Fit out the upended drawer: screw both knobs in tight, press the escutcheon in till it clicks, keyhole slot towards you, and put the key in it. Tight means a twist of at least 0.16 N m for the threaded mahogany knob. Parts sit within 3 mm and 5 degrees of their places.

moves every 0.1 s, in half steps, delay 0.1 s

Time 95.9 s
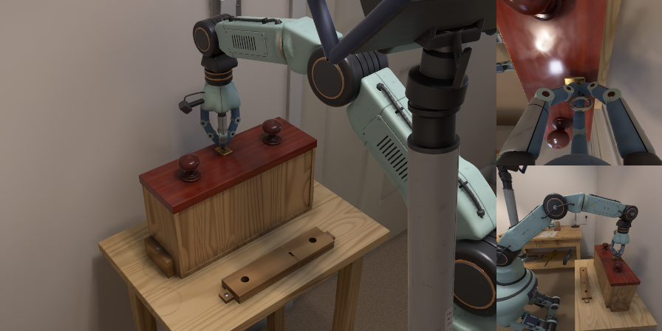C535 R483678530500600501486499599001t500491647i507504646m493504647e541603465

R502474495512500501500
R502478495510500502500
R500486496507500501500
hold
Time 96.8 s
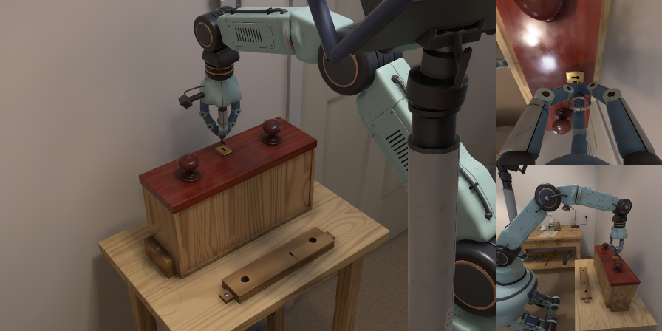C535 R483673529498600509486491599001t500491647i507504646m493504647e543597461

R501506502497500497500
R498506501497500497500
R497506499497500497500
R500506500
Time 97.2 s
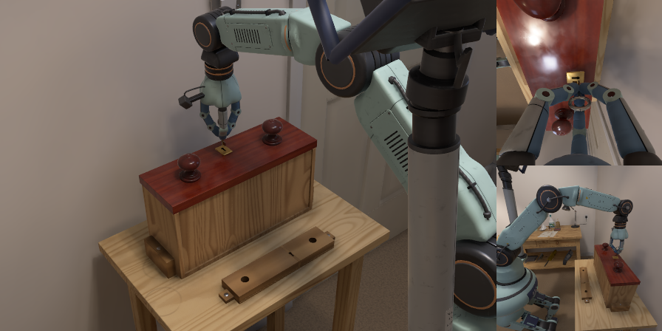C535 R483675529500600506486494599001t500491647i507504646m493504647e542599462

R500508500
R500508500
R500508500
R500506500
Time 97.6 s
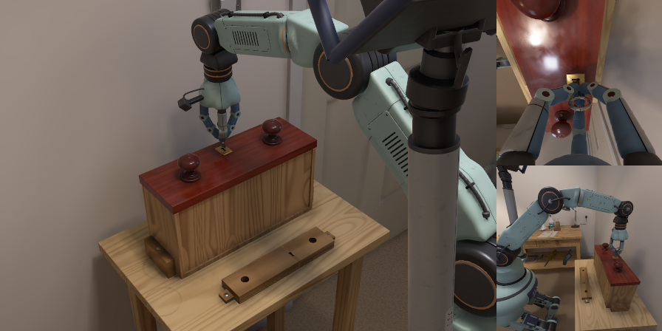C535 R483676530501600506486494599001t500491647i507504646m493504647e542600463

R500506500
R500508500
R500508500
R500508500
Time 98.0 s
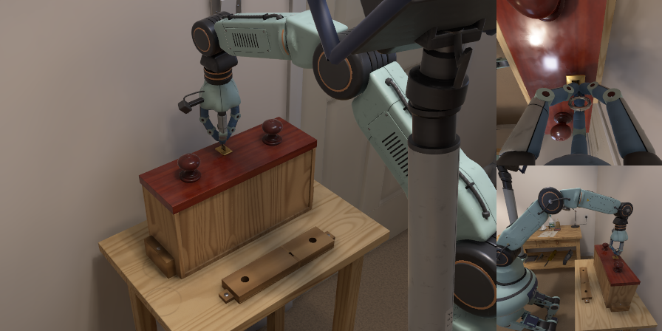C535 R483678530501600506486494599001t500491647i507504646m493504647e542600463

R500508500
R500508500
R500508500
hold
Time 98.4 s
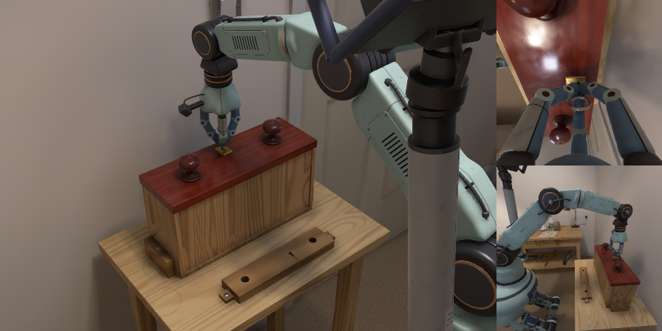C535 R483680530501600506486494599001t500491647i507504646m493504647e541600463

R500502500
hold
hold
R500504500497498497500i494495496m507494495
R500506500493498494500
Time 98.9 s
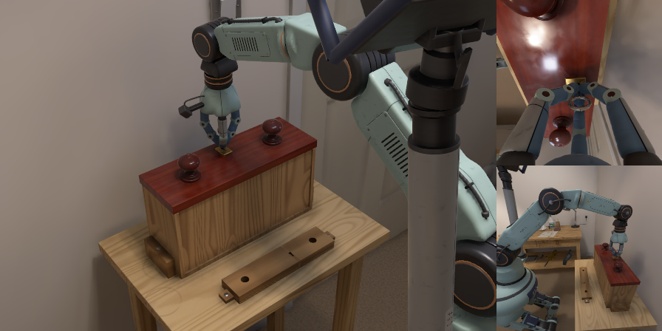C535 R483680529501600506485494599001t500491647i507504646m493504647e541601463

R500508500494500496500
R500508500495500498500
hold
R500502500t500505498i495497497m506496497
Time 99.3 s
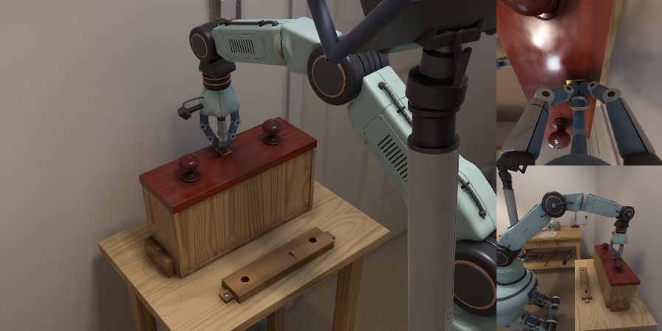C535 R483682529503600501485499599001t500491647i507503646m492504646e540604465

Rt500502499i498499499m502499499
Rt500499500i501501500m499501500
Rt500497500i503502500m497501500
Rt500495500i505502500m496502500
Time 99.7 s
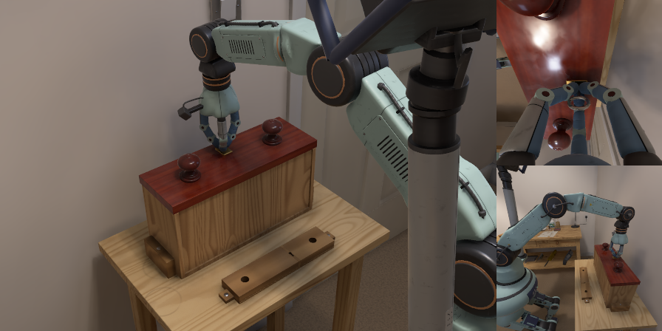C535 R483682529503600501485499599004t500490647i508504646m491505647e540604465

Rt500489499i509505500m491505499
Rt500492500m493505500
hold
Rt500499500
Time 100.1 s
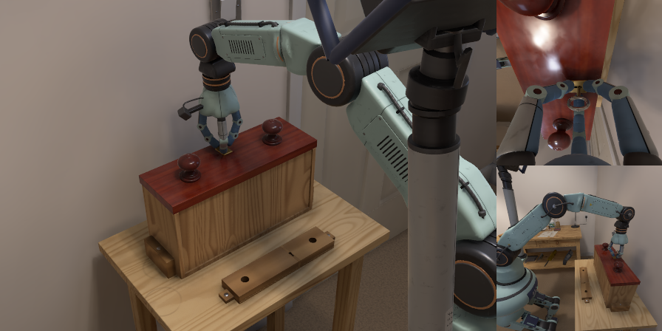C535 R483682529503600501485499599022t500480647i516509646m484509646e540604465

hold
hold
hold
hold
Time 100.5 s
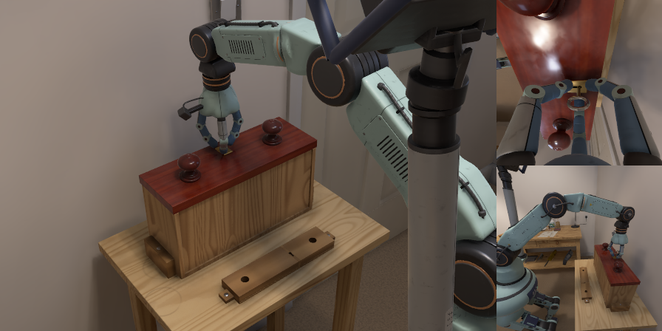C535 R483682529503600501485499599024t500480647i518509646m483510647e540604465

hold
hold
R500498500t500493500i506504500m493504500
R500496500t500489500i509506500m490506500
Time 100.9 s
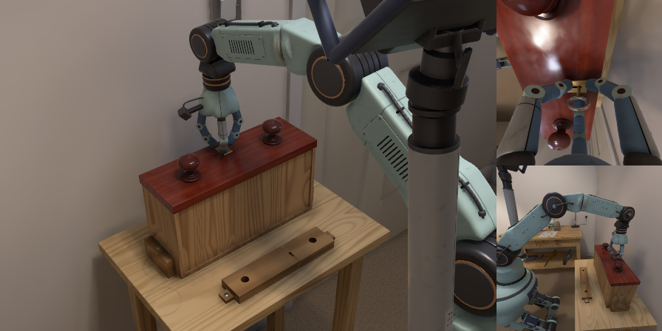C535 R483682529503600501485499599027t500478647i519510646m482511647e540604465

R500492500
R500488500
R500478500m498501500
R500464500499500503500
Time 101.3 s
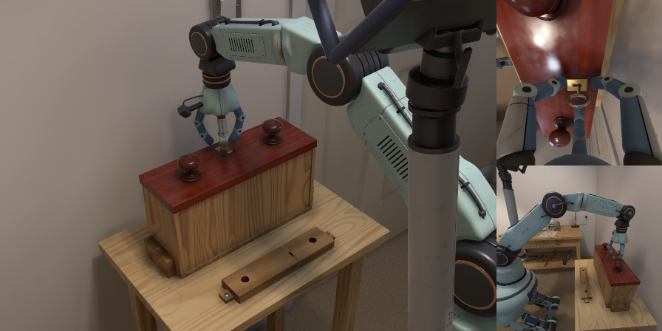C535 R483680529503600501485499599045t500469647i526515646m474516647e540604465

R502438499498500505500
R508418492499500507500
R525430472507500512500
R543450448516500517500
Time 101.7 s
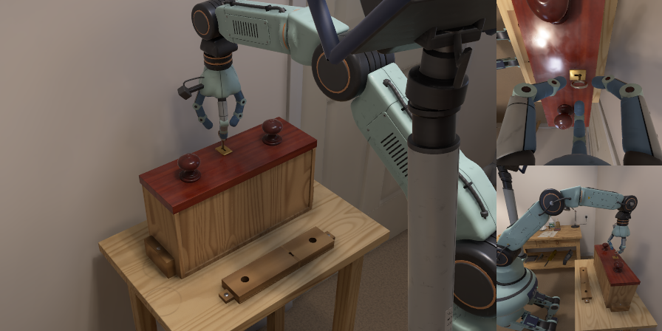C535 R484666528499600502485498599046t500469647i527515646m473516647e546595460

R553464433522500521500
R557470427525500522500
R559474426523500523500
R556476429522500521500
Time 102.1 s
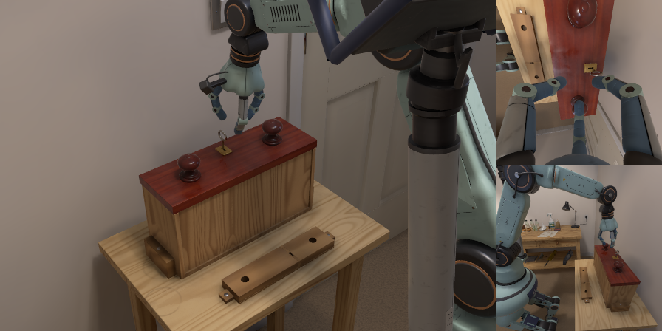C535 R495658514483597519487479597046t500469647i527515646m473516647e566573437

R548482441518500516500
R535488456512500512500
R516494477505500507500
hold
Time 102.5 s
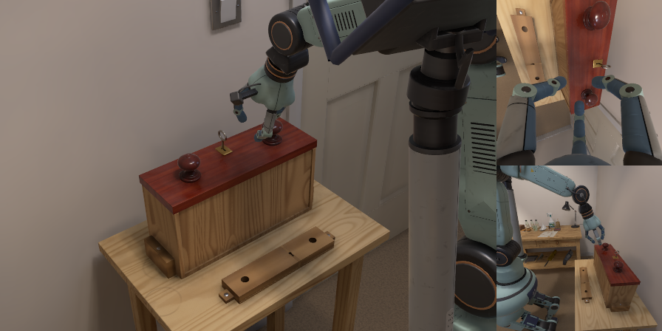C535 R504653503471591531490465593046t500469647i527515646m473516647e579567423

hold
R500502500
hold
hold
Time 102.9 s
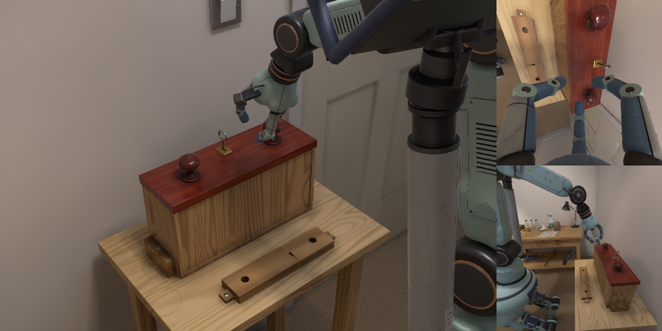C535 R504653503471591531490465593046t500469647i527515646m473516647e579567423

hold
hold
hold
hold
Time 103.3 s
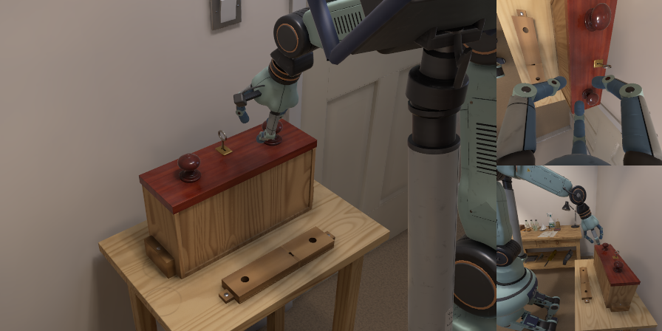C535 R504653503471591531490465593046t500469647i527515646m473516647e579567424

hold
hold
hold
hold
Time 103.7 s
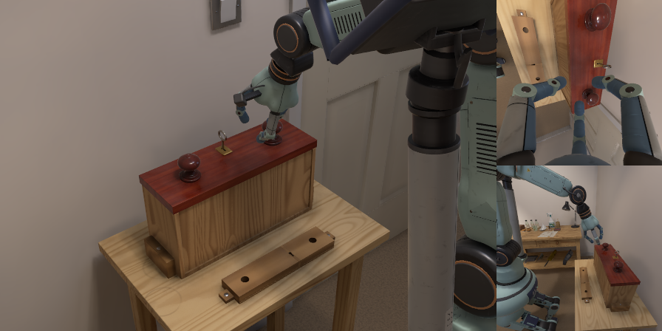C535 R504653503471591531490465593046t500469647i527515646m473516647e579567424

done
